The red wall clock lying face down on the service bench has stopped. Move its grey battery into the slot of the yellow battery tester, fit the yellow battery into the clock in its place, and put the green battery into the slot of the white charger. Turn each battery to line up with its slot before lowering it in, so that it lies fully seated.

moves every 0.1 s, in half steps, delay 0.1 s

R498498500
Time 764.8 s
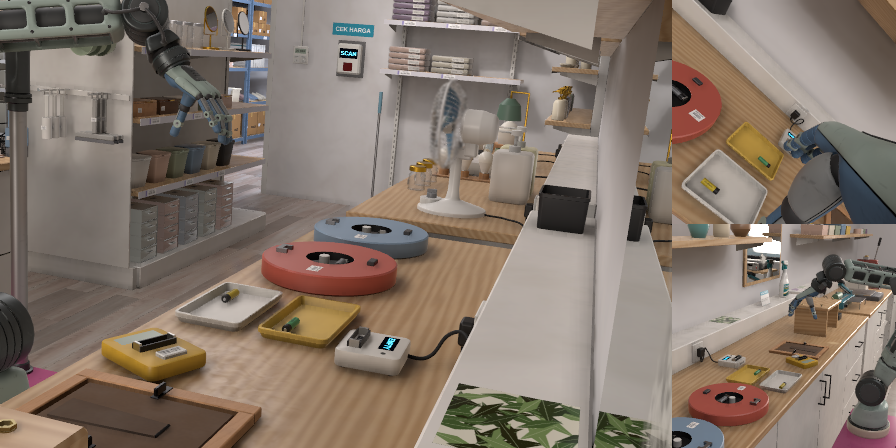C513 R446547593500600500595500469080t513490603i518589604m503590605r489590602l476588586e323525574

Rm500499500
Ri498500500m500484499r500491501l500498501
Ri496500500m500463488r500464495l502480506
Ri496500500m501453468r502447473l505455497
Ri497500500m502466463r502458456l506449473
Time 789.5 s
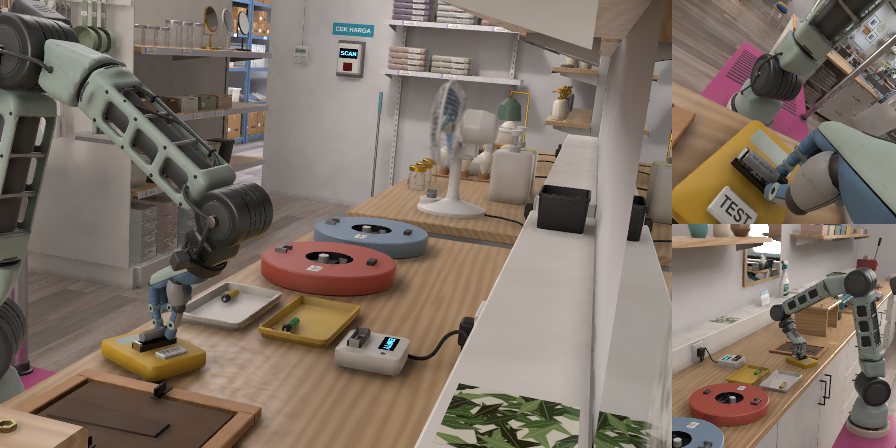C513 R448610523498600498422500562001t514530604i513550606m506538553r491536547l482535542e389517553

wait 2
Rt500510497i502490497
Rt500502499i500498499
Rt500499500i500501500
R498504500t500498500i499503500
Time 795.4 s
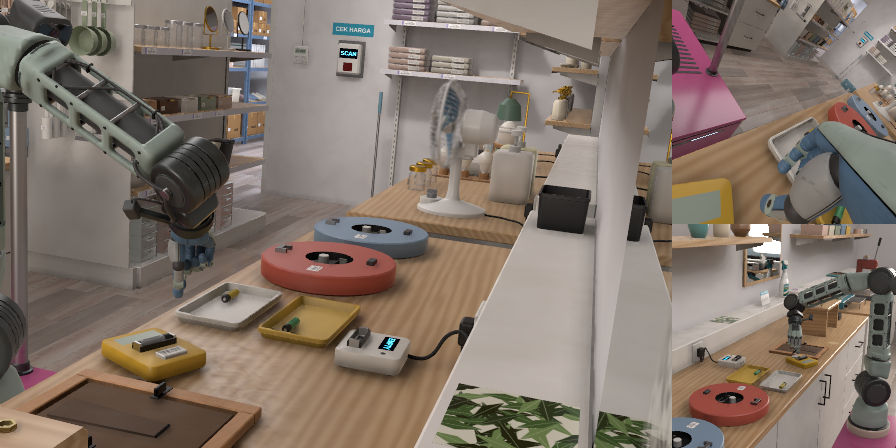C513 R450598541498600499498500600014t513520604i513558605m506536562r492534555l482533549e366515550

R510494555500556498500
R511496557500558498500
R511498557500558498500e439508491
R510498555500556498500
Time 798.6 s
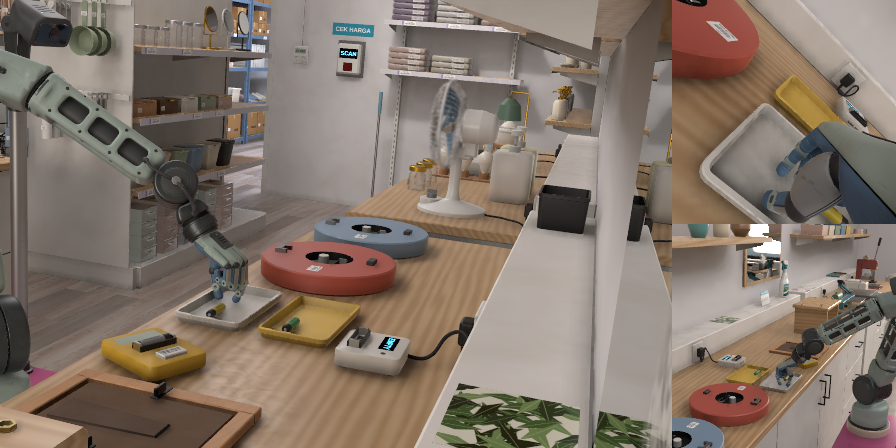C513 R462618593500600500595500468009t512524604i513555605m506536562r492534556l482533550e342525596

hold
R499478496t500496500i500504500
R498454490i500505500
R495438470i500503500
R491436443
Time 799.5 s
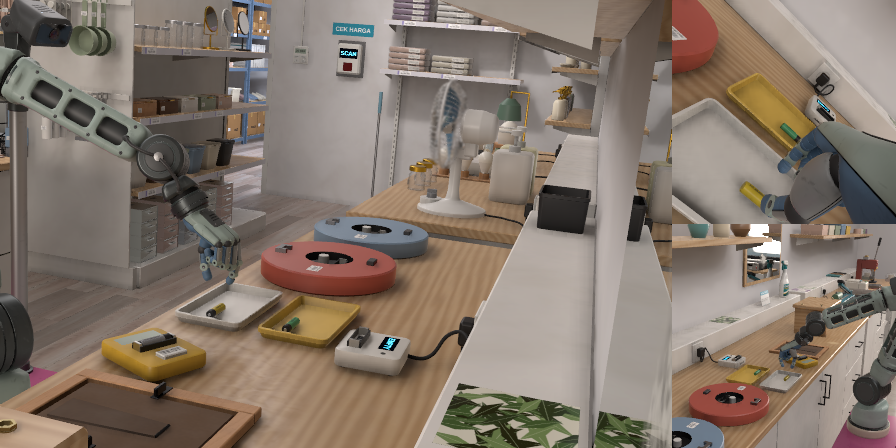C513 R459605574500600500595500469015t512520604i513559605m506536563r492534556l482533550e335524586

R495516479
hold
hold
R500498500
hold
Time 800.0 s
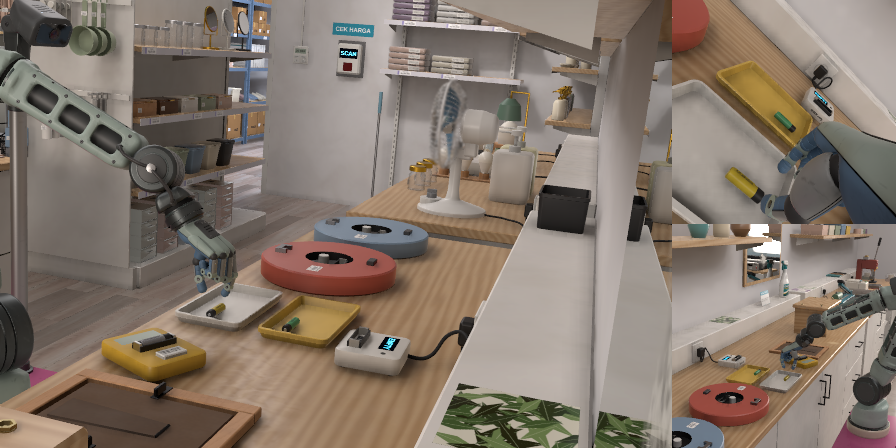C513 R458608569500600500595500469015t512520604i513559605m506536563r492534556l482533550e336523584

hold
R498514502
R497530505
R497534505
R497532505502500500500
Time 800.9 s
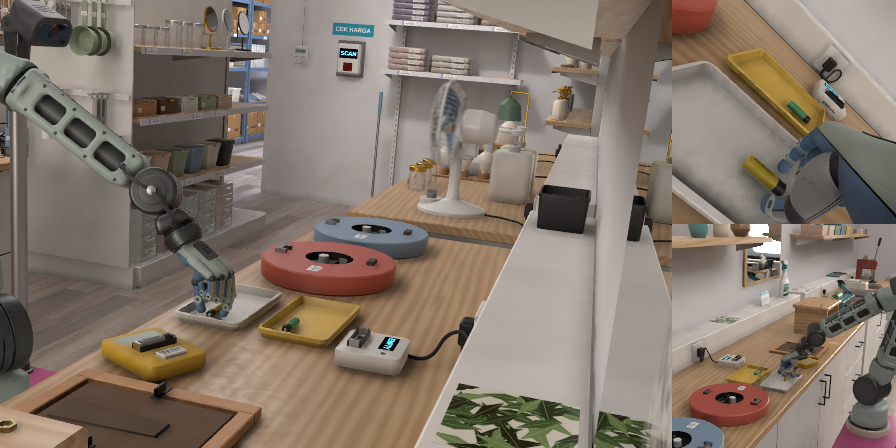C513 R458617570500600500595500469015t512520604i513559605m506536563r492534556l482533550e341522584

R500502502
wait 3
Ri500500501
Rt501502500
Rt500505500i500496500
Ri500494500
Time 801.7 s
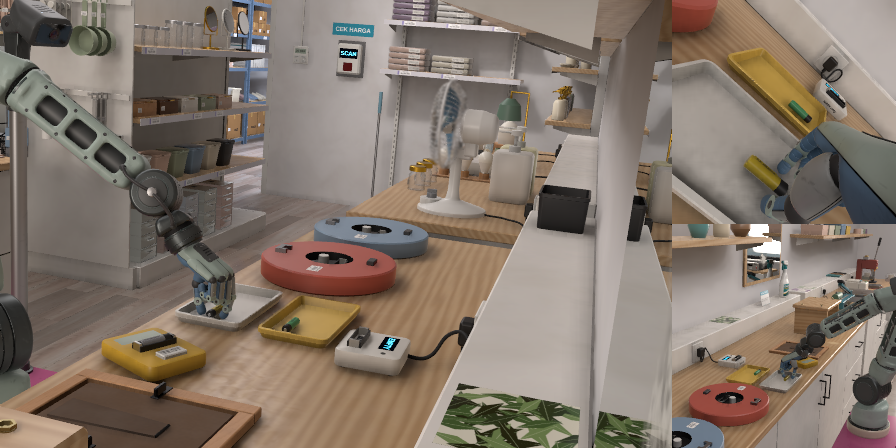C513 R458618570500600500595500469013t513521604i513558606m506536562r492534556l482533550e341522584

Rt500504500
Rt500504500i501494500
Rt500504500i501493499
Rt500504500i501492499
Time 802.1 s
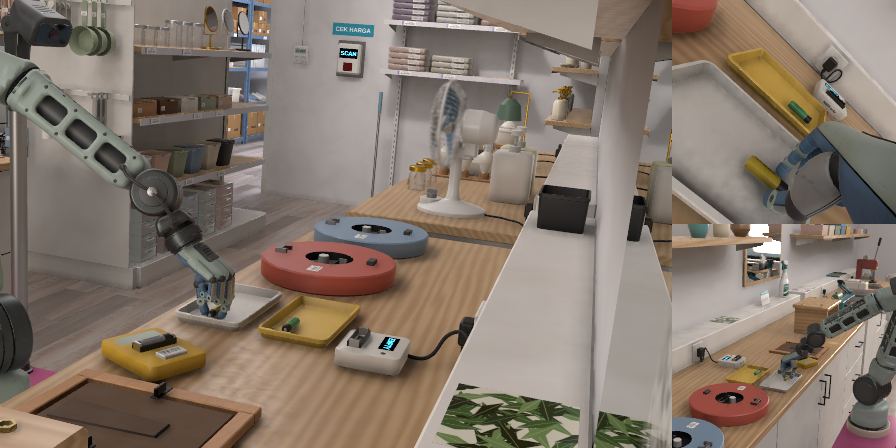C513 R458618570500600500595500469007t513526604i513554606m506536562r492534556l482533550e341522584

Rt500504500
Rt501504499r500500499l500500499
Rt501510497i502489496m500500498r500500498l500500498
Rt502514494i503484493m500500497r500500497l501500498
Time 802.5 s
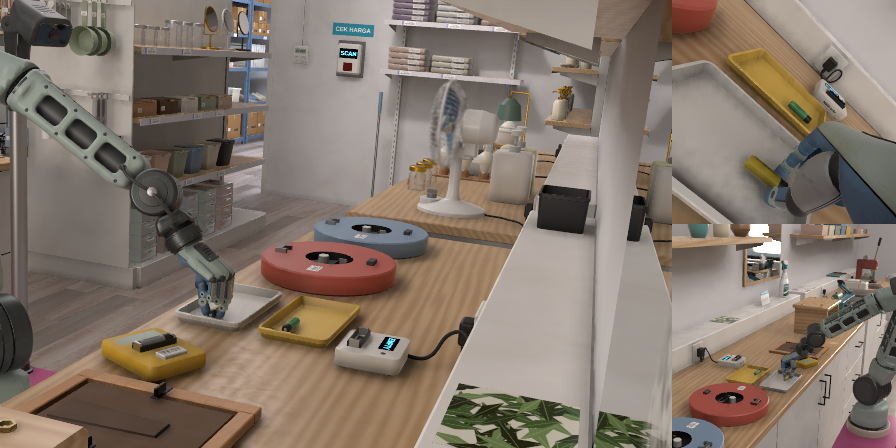C513 R458618570500600500595500469003t513528605i513551606m506536562r492534555l482533550e341522584

Rt501514495i503485494l501500498
Rt501515494i502484494m500500497r500500498l501500498
R498498500r500500498
R498496500i503485495m500500497r500500498l500500498
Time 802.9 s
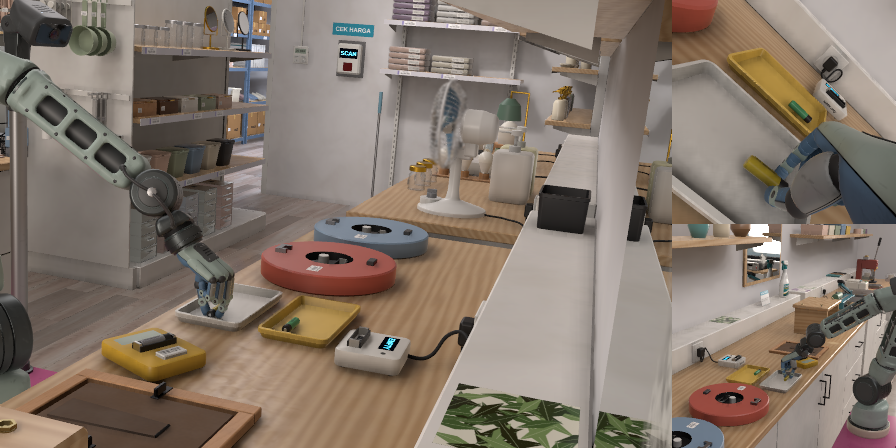C513 R458618570500600500595500469002t513528604i513549605m506537559r492534552l483533547e341521584

R498480500
R498458500t502515495i503484494m500500497r500500498l500500498
R510440516
R527430537m500500498r500500498l500501498
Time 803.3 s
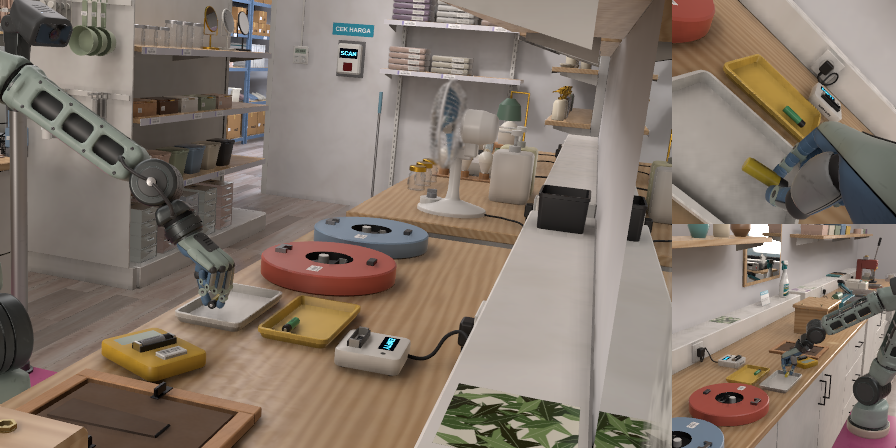C513 R458612571500600501595500469001t512529604i514550606m506537556r492534550l482533545e339522584

R544436562
R557450584m500501498r500501498
R566464594e559494524
R569476597e567496524
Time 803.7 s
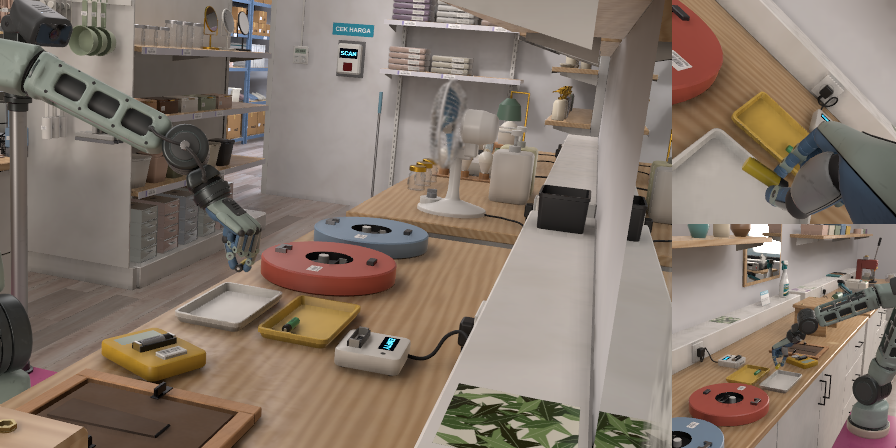C513 R469600586500600500595501469002t512529604i514550606m506537553r492534548l482534544e342522587

R569482597e571496523
R566486596e572500521
R564490592502498498500t503514495r499501499l500501499e570504528
R561496589e563514543
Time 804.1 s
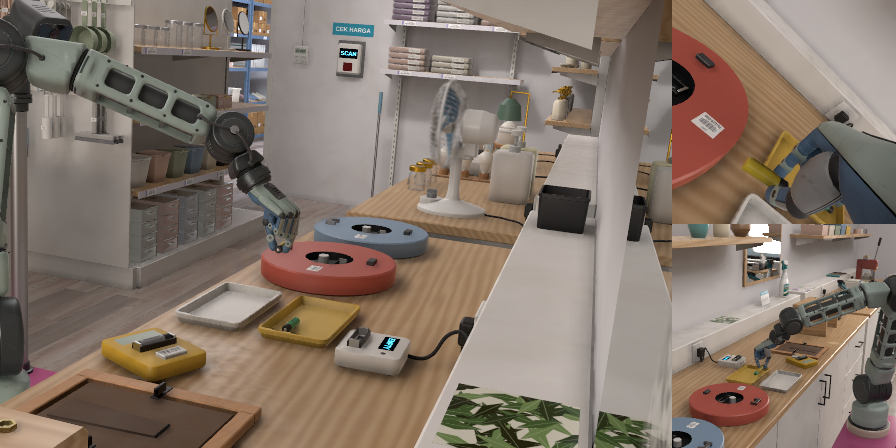C513 R485596607499600500595500469002t512529604i514550606m506538553r492535547l482534543e358521592

R561498591
R564502594
R566506594
R563512589
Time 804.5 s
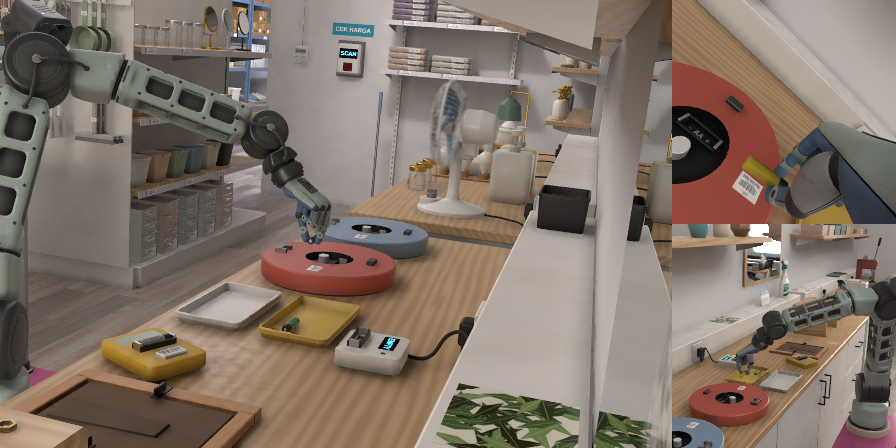C513 R499597627500600500595500470002t513529604i514550606m506538553r491535547l482535543e372527606

R554514576
R540516559
R525514538
R510506516e513506505
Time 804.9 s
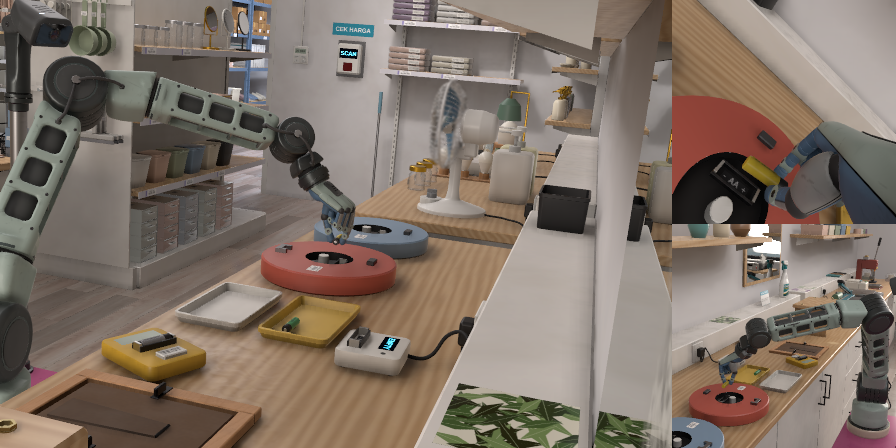C513 R510601642500600500595500470002t513529604i514550606m506538553r491535547l482535543e383536620

R501498504e505496493
Re501496496
hold
hold
hold
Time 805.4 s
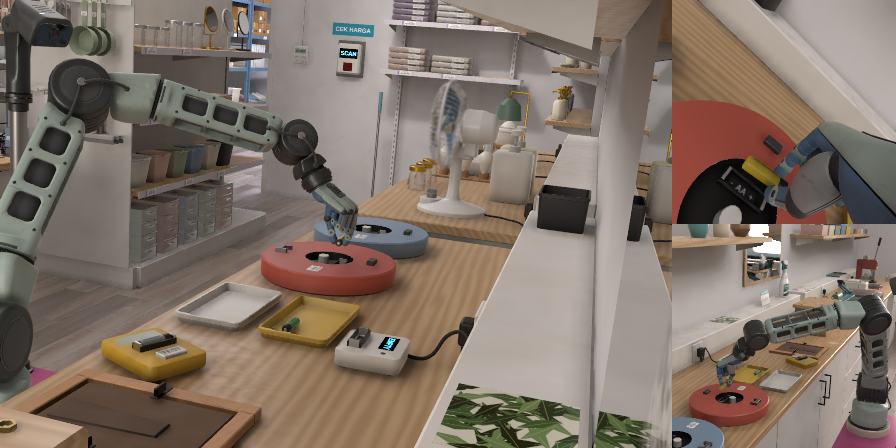C513 R511601643500600500595500470002t513529604i514550606m506538553r491535547l482535543e385537621

R497496497
R497494495
hold
Rt504514495r500501500
R498498500
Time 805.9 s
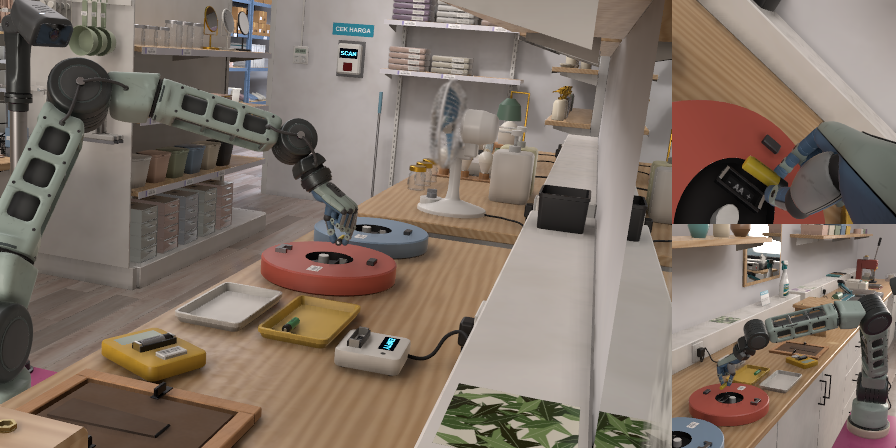C513 R511601643500600500595500470002t513529604i514550606m506538553r491535547l482535543e385537621

hold
R498512500500504500500
R498528500500508500500t500515495
R496536501500510500500
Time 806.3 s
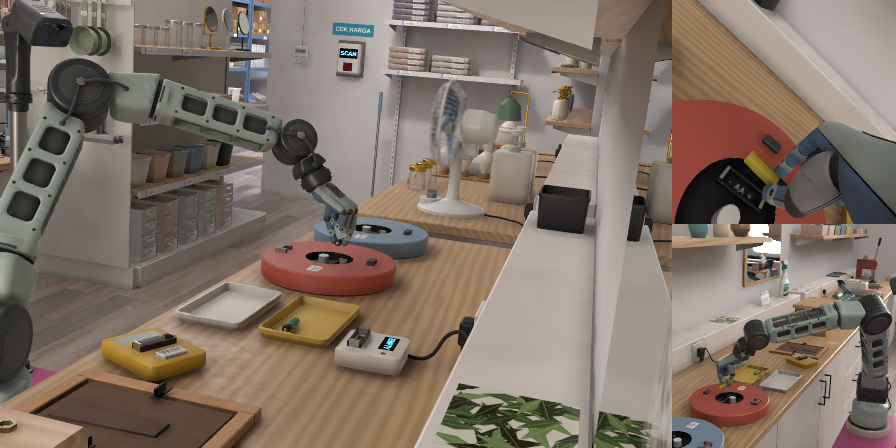C513 R511602643500600500595500469002t515528604i514549606m506538553r491536547l482535543e385538622

R496536501500510500500
R498530500
R498520500500502500500
R498512498
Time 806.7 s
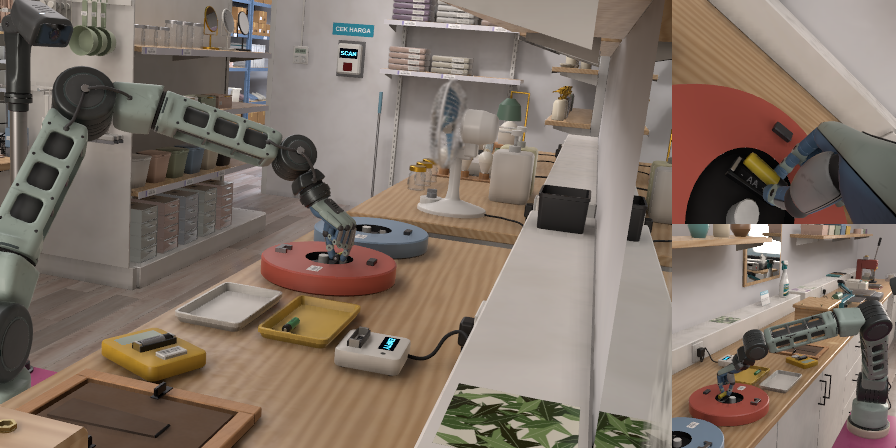C513 R511610643500600500593500463002t514529604i514549606m506538553r491536547l482535543e385541627

R498506498
R498504500
hold
hold
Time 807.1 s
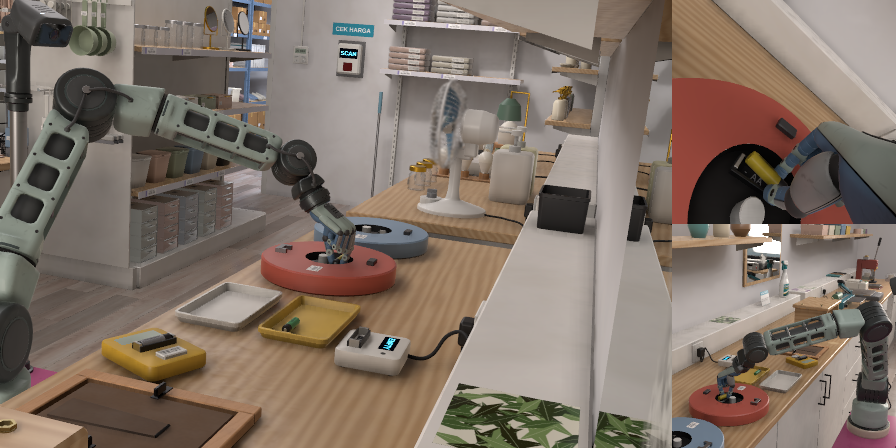C513 R511612643500600500593500463002t514529604i514550606m506538553r491536547l482535543e386542627

Rt501512496i502486494
Rt500505499i500494498
Rt500499500i500501500
Rt500498500i500502500
Rt500497500i500503500
Rt500497500i500503500
Ri500503500
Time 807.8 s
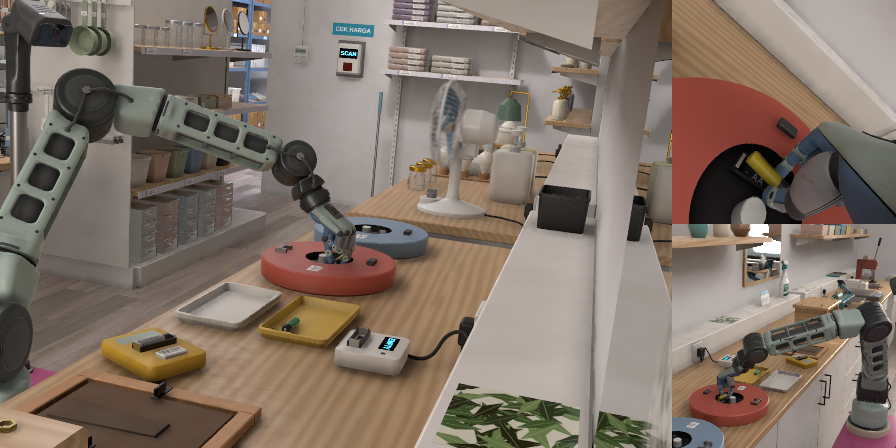C513 R511612643500600500593500463006t514526604i514552606m506538553r491536547l482535543e386542628

hold
Rt500501500i500502500
R498494498
R498490498
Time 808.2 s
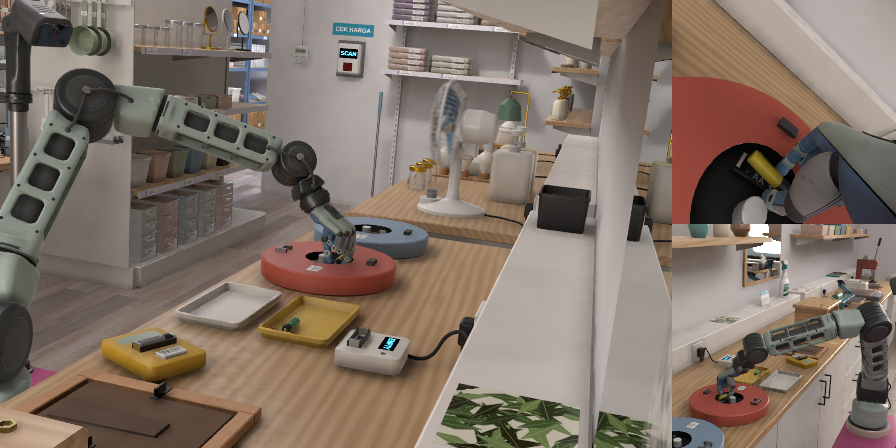C513 R511612643500600500593500463009t514525604i514555606m506538553r491536547l482535543e386542628

R498480498m500499502r500500501l500500501
R498470498t499500500i499500500m500500505r500497503l501497503
R498474498t499499500m500500505r500499504l500499504
Ri499499500m499500505r500499503l501498504
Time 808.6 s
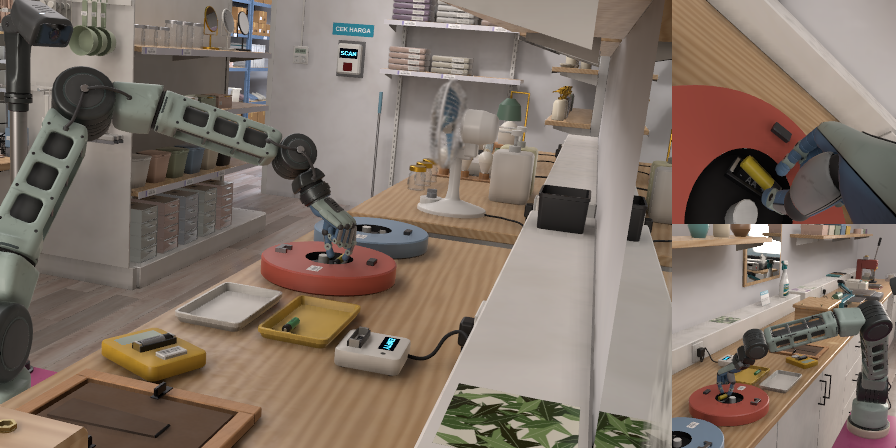C513 R511608643500600500593500463008t513525604i513555606m506537556r491534549l482533544e385541627

Rm499500502r500501504l500500504
Rm500500502
Rm500500502
Rr500500502l500500501
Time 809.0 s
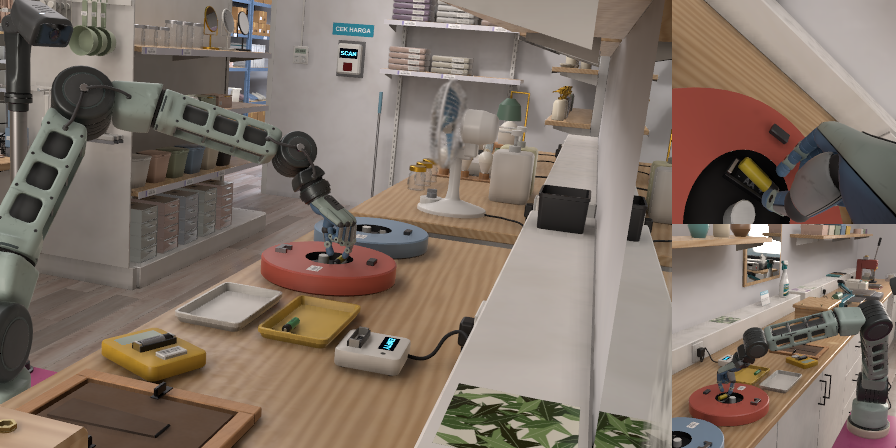C513 R511607643500600500593500463009t513524604i513555606m505537560r492535553l482533549e385541626

R500498500m500500502
Rl501500501
R498498500r500499501
Rm500500501
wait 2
R502496508t500505500i501494500
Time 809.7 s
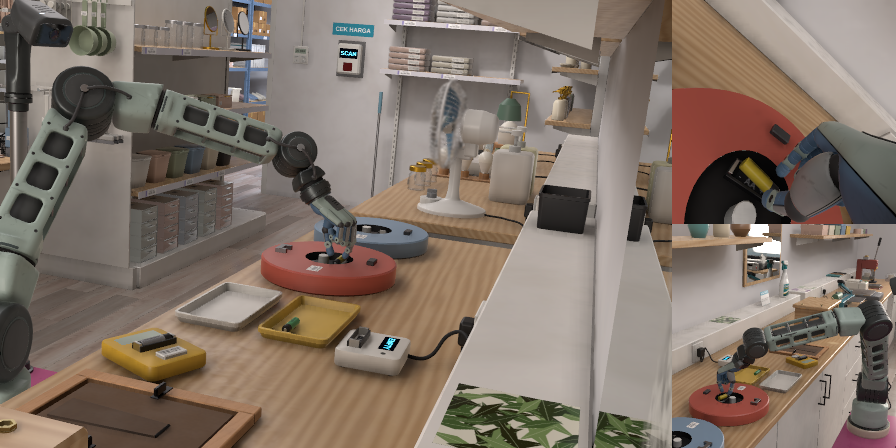C513 R511608643500600500593500463008t513524604i513554606m505537562r492534556l482533550e385541626

R505494515
R508496519i501494500
R508498519t500504500i501494500
R503502512t499504500i500494500
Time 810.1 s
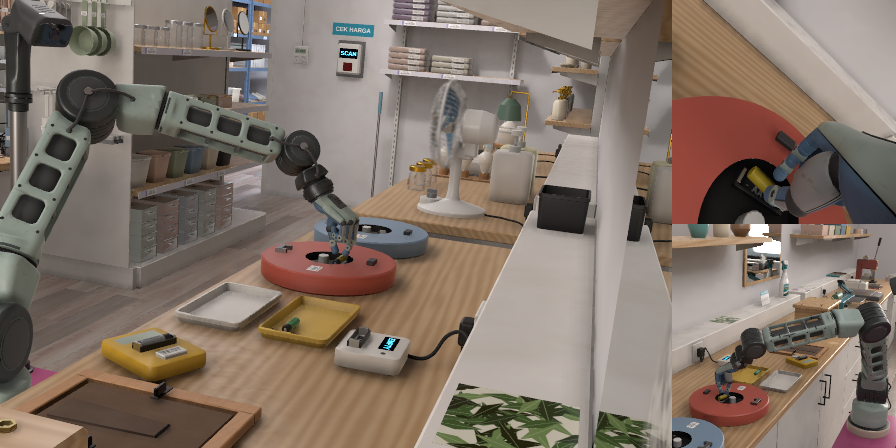C513 R513607647500600500593500463001t513529604i514548606m505537562r492534556l482533550e387543628

R499504504t499504500i500494499
R496510499t500505500
R494514499t500505500
R494518501t500506498i501492498
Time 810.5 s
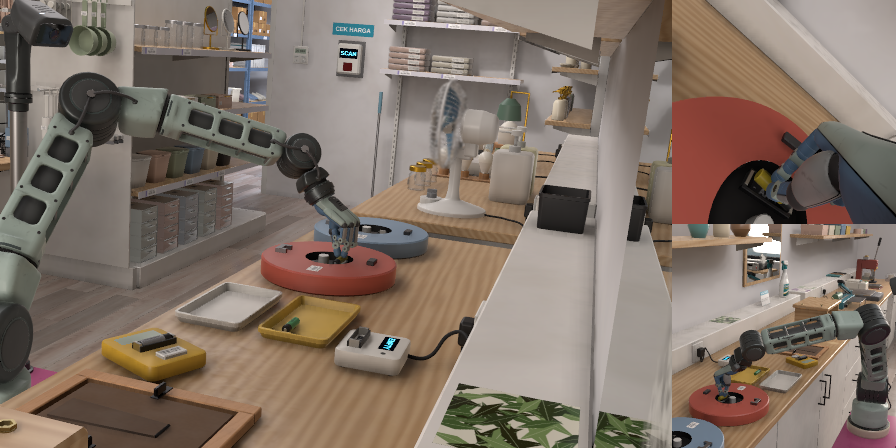C513 R513609648500600500593500463000t513533605i514543606m505537562r492534556l482533550e387544629

R496520499t501507497i502490497m500500498r500500498l500500499
R496518499l500500498
R496518499m500500497r500500498
R496520501r500500498l500500498
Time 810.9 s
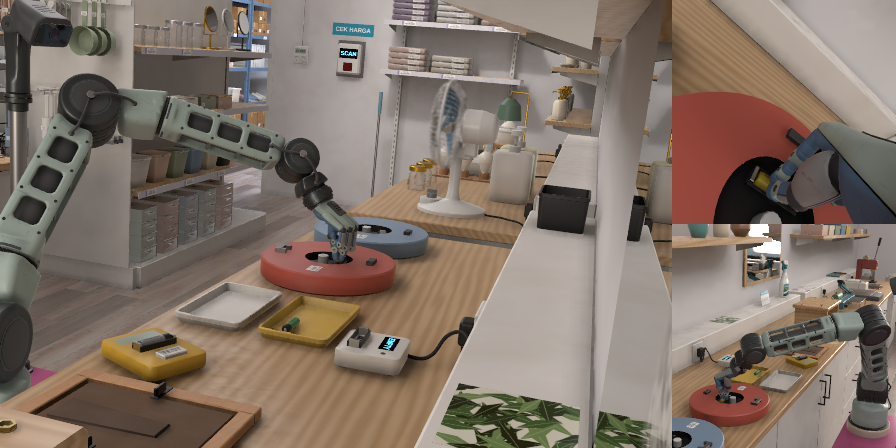C513 R512611648500600500593500463000t512532605i515541605m505537561r492534554l482533549e387544630

R498518500
hold
hold
R496496499i500494498e501496494
R495474495t501504498i500500499r500500501l500500501
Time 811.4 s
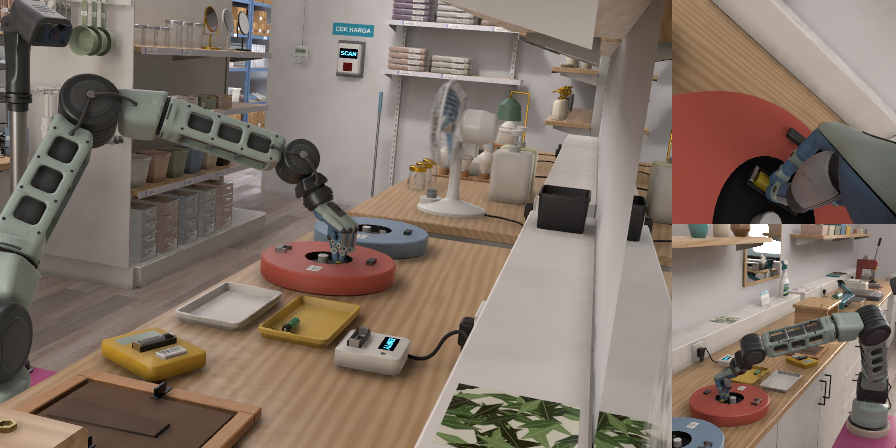C513 R513612648500600501593500463000t512532605i515540604m505537559r492534552l482533547e387545630

R491452469t500495499i498511501m500500502r500500502
R484442438500498500500t500489500i498517501m500500503l500500501
R478452409500496500500t500489501i498515501r500500502l500500501
R476468391l500500501e471446425
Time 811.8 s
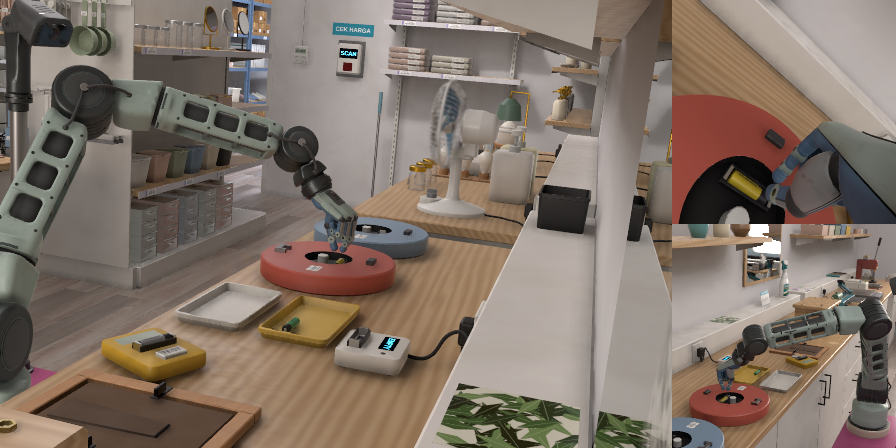C513 R511603641500600500593500463002t513528604i514549605m505537561r492534554l482533548e385539624

R474480381500498500500e474446418
R472486381500496500500l501500501
R472490381t500499500
R472494381500498500500
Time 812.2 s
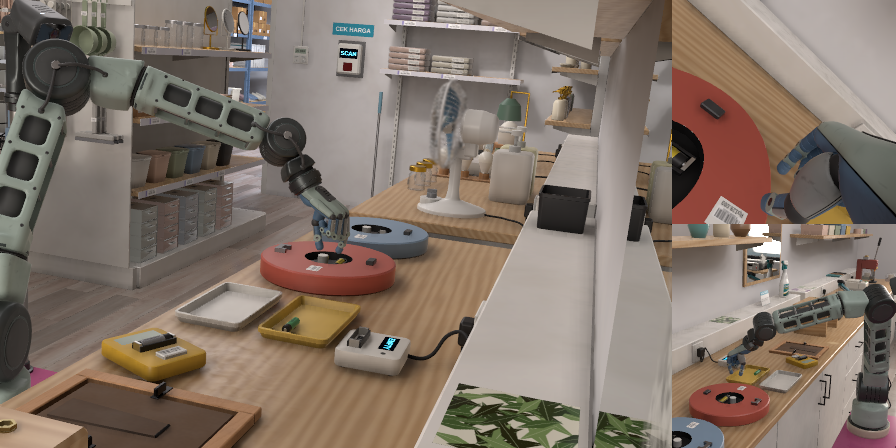C513 R505599617500600500594500466014t513521605i513558606m505537562r492534555l482533549e379528607

R472498383500498500500
R472500383500498500500e480468410
R472502383498498500500
R474508381498496500500
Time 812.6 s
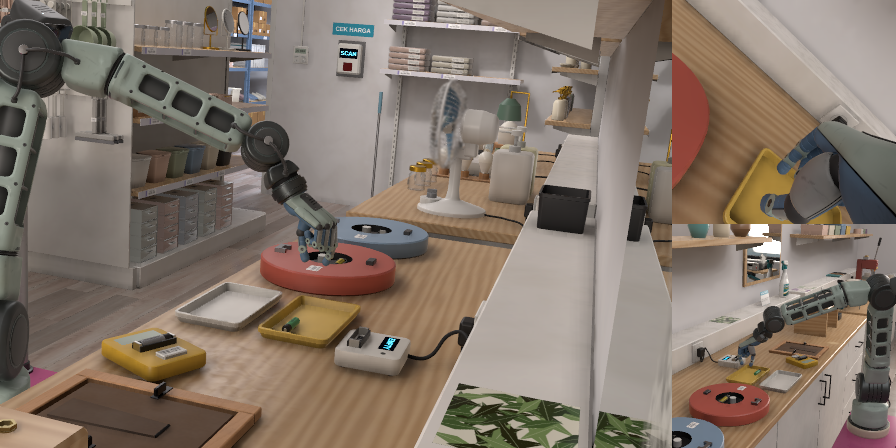C513 R499598591500600501594500467014t513520605i513558606m505537562r492534555l482533550e374520588

R474512393
R476516403500498500500
R481516422
R486516446
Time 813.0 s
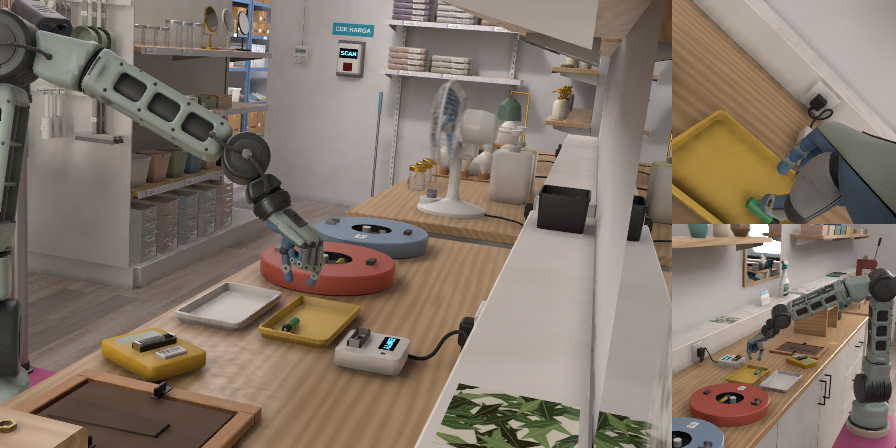C513 R494601567500600501595500470014t513520605i513558606m505537562r492534555l482533550e371517573

R492508473
hold
hold
hold
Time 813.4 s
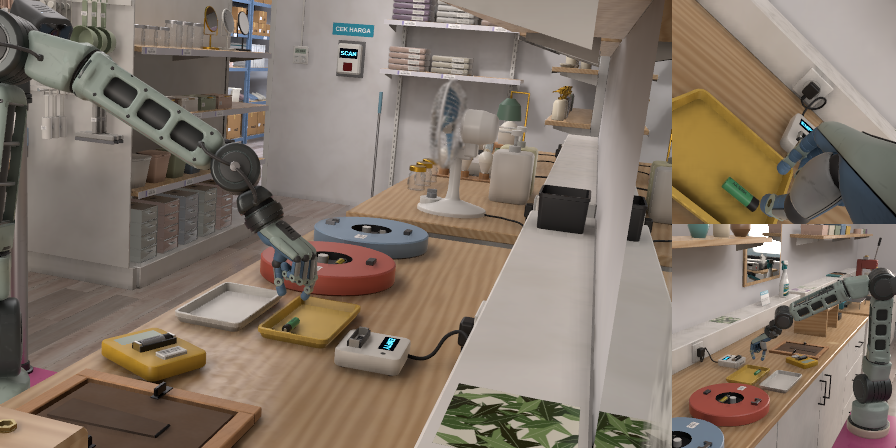C513 R492604559500600500595500470014t513520605i513558606m505537562r492534555l482533550e370516571

hold
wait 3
R500520508t500502500i500498500
R499542515
R497550513
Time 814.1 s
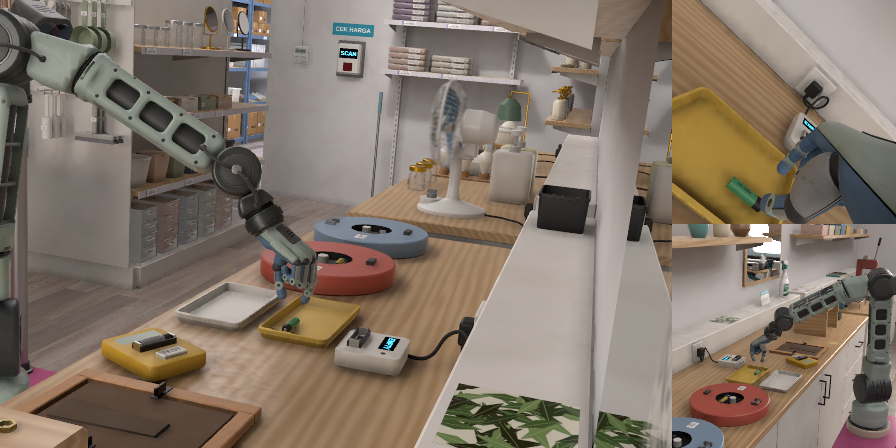C513 R492607560500600500595500470013t513521605i513557606m505537562r492534555l482533550e371516570

R496548511
R497538507
R499526504
R498516502
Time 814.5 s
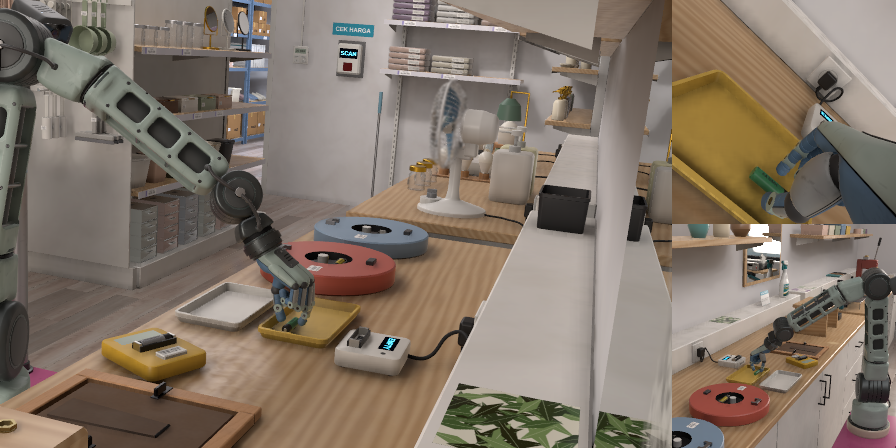C513 R492616562500600500595501469011t513522605i513556606m505537562r492534555l482533550e376516569

R498508500
R498502500
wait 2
Rt500505500i501494500
hold
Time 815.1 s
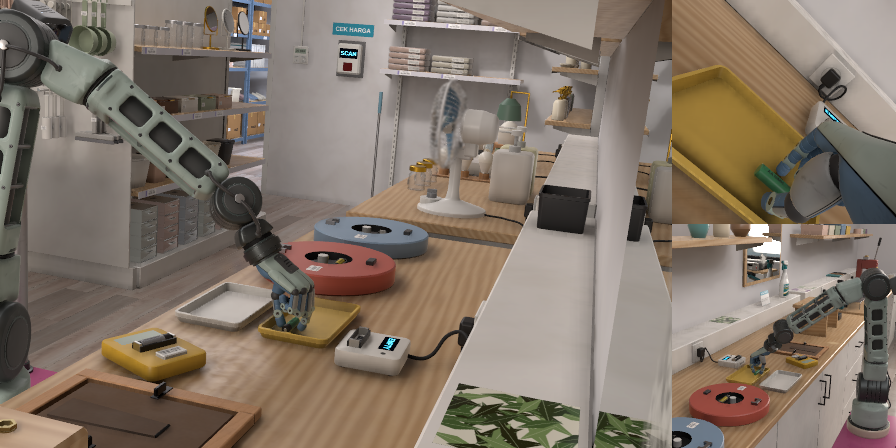C513 R492618562500600500595500469011t513522605i513556606m505537562r492534555l482533550e377517571

Rt500505500i501493500
Rt500505500i501492500
Ri501492499
Rt500506498i501492497
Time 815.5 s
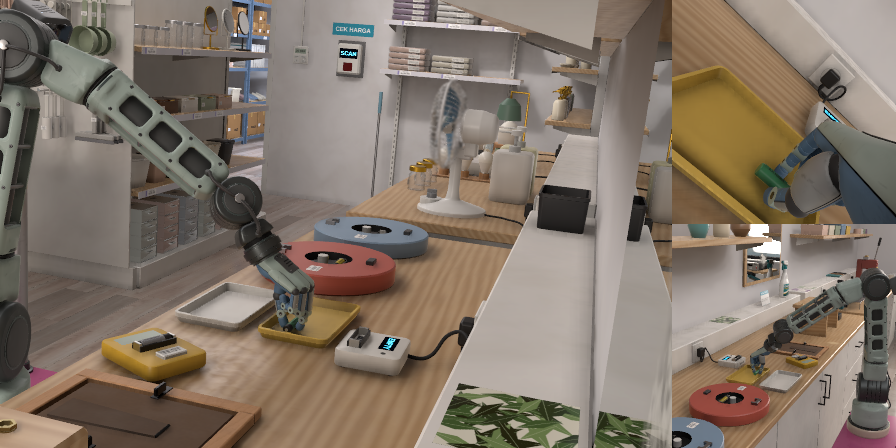C513 R492618562500600500595500469004t513527605i513551607m505537562r492534555l482533550e377517571

Rt501511496i502487495m500500498r500500498l500500498
Rt502516494i503483493m500500497
Rr500500497
Rt502516494i503482493m500500497l501500498
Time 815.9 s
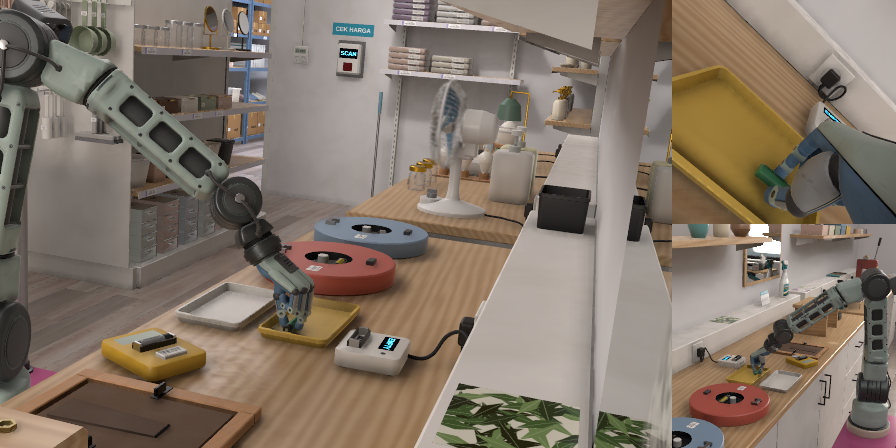C513 R492618562500600500595500469002t513528605i514550606m505537560r492534554l482533548e377517571

Rr500500498
R498496502m500500497r500500498l500500498
R498484502
R498466500t505515495i497482492m500500497r500500498l500500498
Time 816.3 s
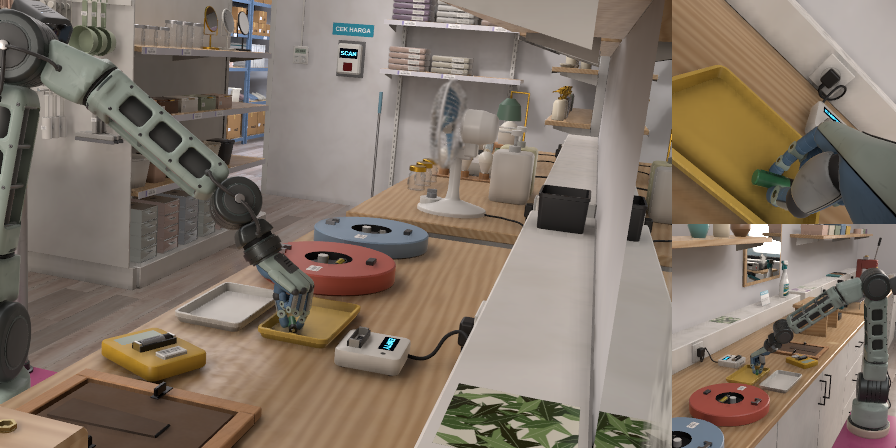C513 R492618562500600500595500469000t511530604i519549606m505537557r492534551l483533546e377517571

R501448496t507514495r500500498e477496487
R510428488500498500500e477498497
R526420472t508515495i496482492m500501498r500501498l500501499e492498481
R547426453500498498500e520496432
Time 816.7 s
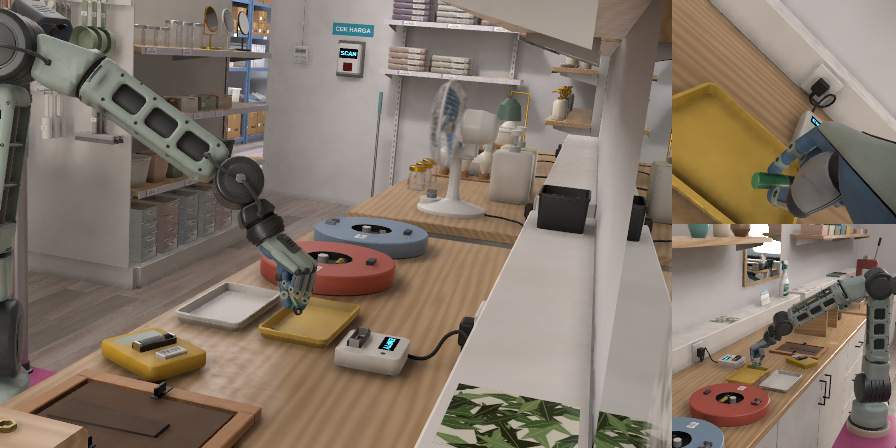C513 R493607561500600500595500470000t511530604i521548606m506537554r492533549l482533544e373516568

R561446435t509515495l500501499e542500374
R568466428500498500500e558510348
R570484427i499483493r499501499l500501499e564522363
R567502434500498500500e566526393
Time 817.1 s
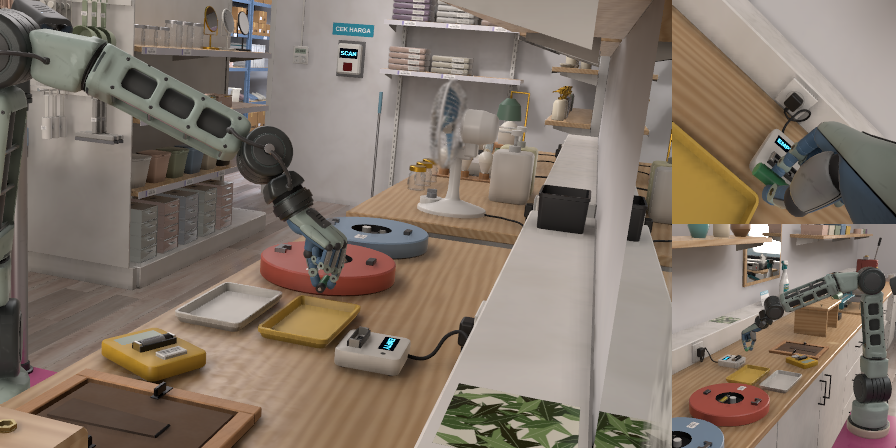C513 R506595548500600500596500471003t516528605i517549606m506538553r492534548l482534543e381517545

R555514445500498498500t500517494i501484494e555526426
R540522460500498498500
R522520479t497516495r500501500
R508508492
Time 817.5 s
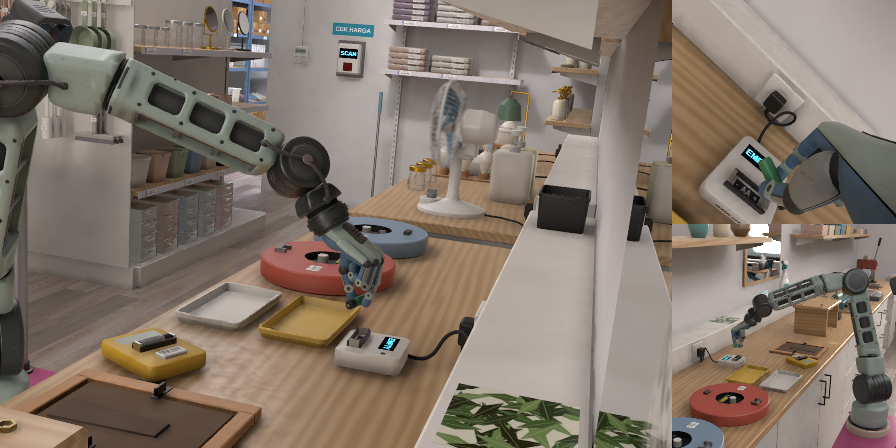C513 R518598536500600500596500473002t520529604i513549606m506538553r491535547l482535543e393522526

Rt496515495i503483493
hold
hold
hold
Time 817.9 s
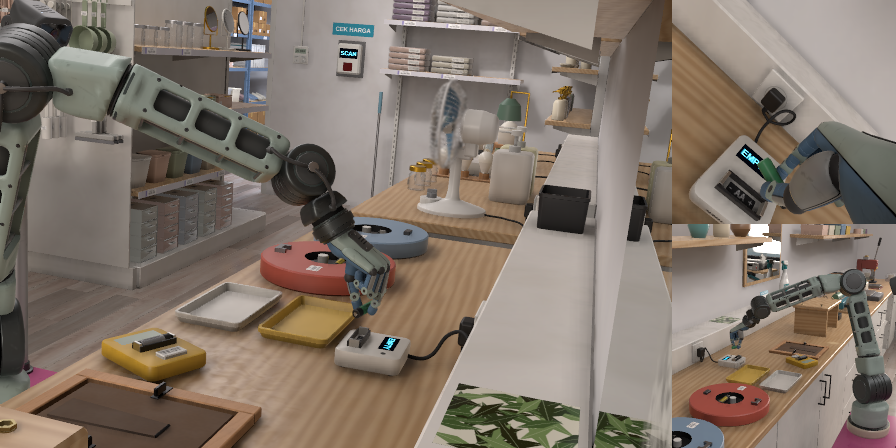C513 R520600534500600500596500473002t517529605i513550606m506538553r491536547l482535543e395523525

R495504507496486501500
R495512513494472499500
R495520513492468500500t497515494i503482493
R495526513492468500500
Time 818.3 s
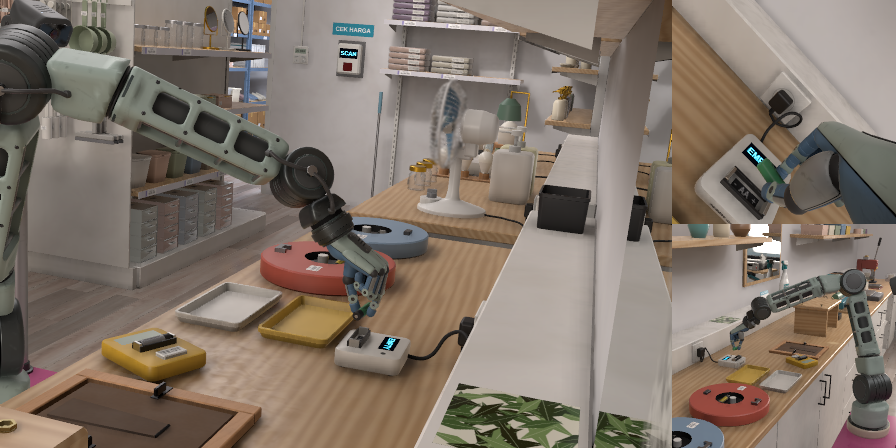C513 R519601535500600498599500483002t517529605i513550606m506538553r491536547l482535543e395523523

R496526511494476501500
R498524509496486501500
R497518507
R498514502500498500500
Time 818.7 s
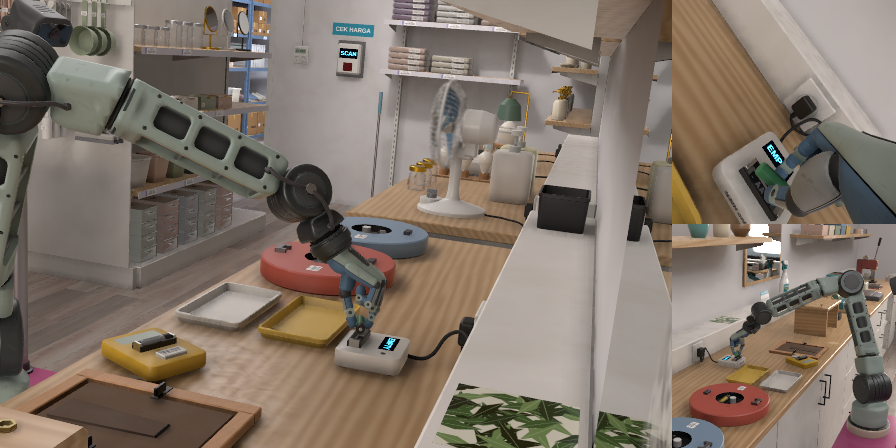C513 R519607537500600493600500501002t513529605i513550606m506538553r491536547l482535543e396526518

R498508500
R498504500
R498504500
hold
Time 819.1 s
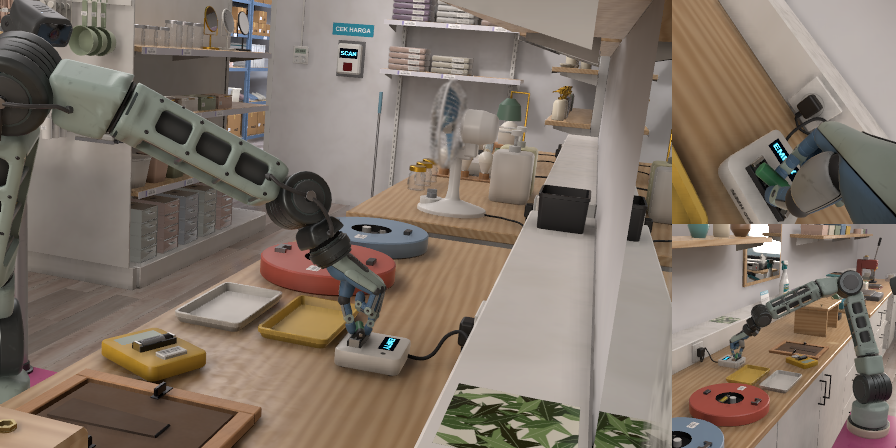C513 R519609538500600493600500502002t512529604i513549606m506538553r491536547l482535543e397526518

hold
R498498500500504500500
R498494500500508500500
R498492500500516500500e500494520
R500490502500524500500
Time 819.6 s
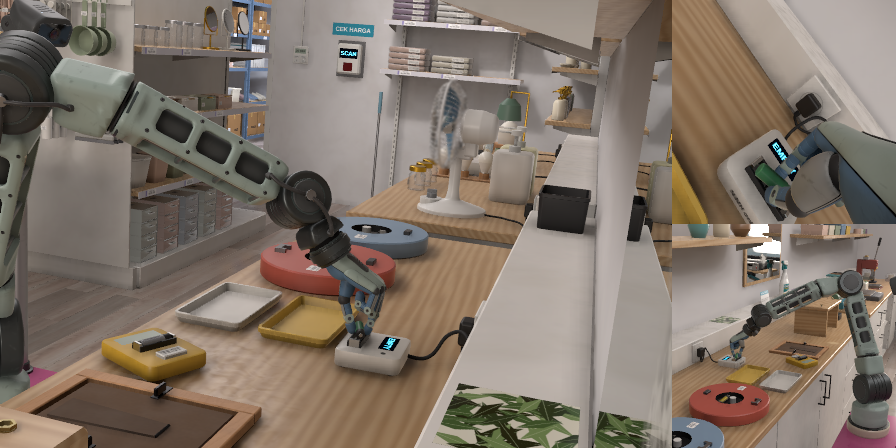C513 R519609538500600493600500499002t512529604i513549606m506538553r491536547l482535543e397525519

R500492502498528500500t503515495
R500494502498530500500
R498494502498524500500
R498494502500514500500
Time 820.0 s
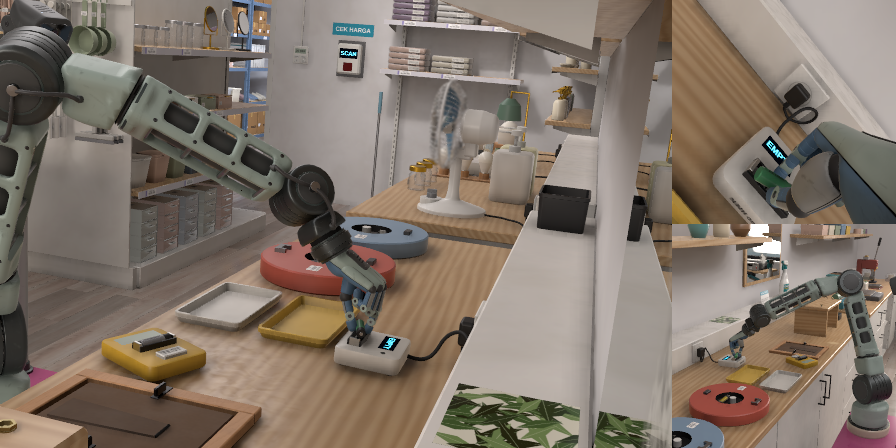C513 R519608538498600493598500479002t511528604i513549606m506538553r491536547l482535543e398523527

R498494500500506500500t506516495
R498496500
hold
hold
